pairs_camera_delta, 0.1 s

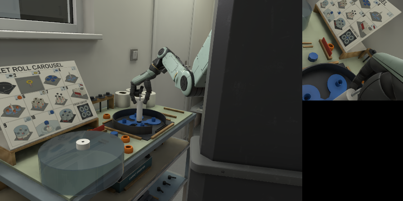R -58 1 1185, -5 96 28, -100 -4 -4, 18, tips 20 30 149, 20 81 150, 9 53 88, -13 49 78. Base. Camera 1342, 5 -96 -27

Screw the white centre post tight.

position x=+0 y=+0 z=-1 rotation rx=+0.8 ry=-16.3 rz=-4.7 grip=-1 thumb thumb_x=+0 thumb_y=+0 thumb_z=+0 index index_x=+0 index_y=+0 index_z=+0 middle middle_x=+0 middle_y=-1 middle_z=-1 ring ring_x=+0 ring_y=+0 ring_z=+0 | base forward=+0 left=+0 turn_left=+0.0
